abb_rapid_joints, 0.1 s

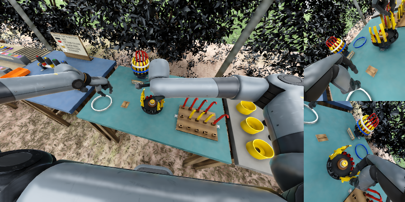R joints 76 42 -76 120 60 -91 78, 476 9 182, -24 -22 -95, 94 18 -28, 0, tips 17 38 123, 24 53 125, 6 45 64, -14 43 57. L joints 36 103 -54 124 92 -30 1, 512 332 153, -1 0 -100, -84 55 0, 10, tips 17 -27 124, 25 -65 125, 6 -44 75, -13 -40 66. Torso joints 680. Base. Camera 124 9 619, 61 7 -79, 11 -99 0
T_ROB_R: MoveAbsJ [76.2,42.4,-76.1,120.5,60.3,-91.3,78.4], vmax, fine, tool0;
T_ROB_R: g_MoveTo 0.0;
T_ROB_R: Set_thumb [16.8,37.9,123.2];
T_ROB_R: Set_index [24.0,52.7,124.6];
T_ROB_R: Set_middle [5.6,45.1,63.7];
T_ROB_R: Set_ring [-13.6,42.9,56.7];
T_ROB_L: MoveAbsJ [36.3,103.1,-54.0,124.1,91.6,-30.3,0.8], vmax, fine, tool0;
T_ROB_L: g_MoveTo 10.3;
T_ROB_L: Set_thumb [16.8,-27.4,123.5];
T_ROB_L: Set_index [25.1,-64.9,125.1];
T_ROB_L: Set_middle [5.6,-43.5,74.8];
T_ROB_L: Set_ring [-13.1,-40.3,66.4];
Set_torso [679.8];
Set_base [0.0,0.0,0.0];

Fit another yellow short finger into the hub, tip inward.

T_ROB_R: MoveAbsJ [75.8,42.4,-76.6,120.4,59.6,-90.9,78.4], vmax, fine, tool0;
T_ROB_R: Set_thumb [19.5,47.6,120.1];
T_ROB_R: Set_index [23.1,43.8,120.9];
T_ROB_R: Set_middle [5.6,45.2,63.7];
T_ROB_R: Set_ring [-13.4,42.5,56.7];
T_ROB_L: Set_thumb [16.9,-27.3,123.6];
T_ROB_L: Set_index [25.2,-65.0,125.1];
T_ROB_L: Set_middle [5.6,-43.6,74.4];
T_ROB_L: Set_ring [-13.1,-39.9,66.4];
